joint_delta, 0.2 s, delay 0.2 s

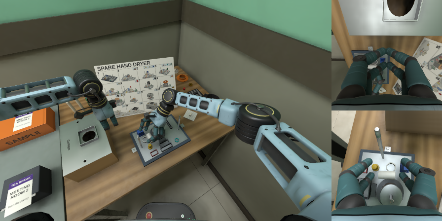R joints 71 7 -95 59 119 -66 3, 441 90 899, -38 52 -77, 81 59 0, 59, tips 19 -38 131, 19 37 132, -19 38 131, -19 -38 131. L joints 93 59 -102 111 -92 80 82, 444 240 982, -1 -1 -100, 87 50 -1, 0, tips 19 5 130, 19 -8 130, -19 -6 130, -19 7 131. Torso joints 767. Base. Camera 131 2 1461, 63 0 -78, 1 -100 0

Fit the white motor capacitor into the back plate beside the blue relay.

R464475503443493502455499t500500500i500500500m500500500r500500500 Lt500499499i500503499m500503499r500497498 B500500500
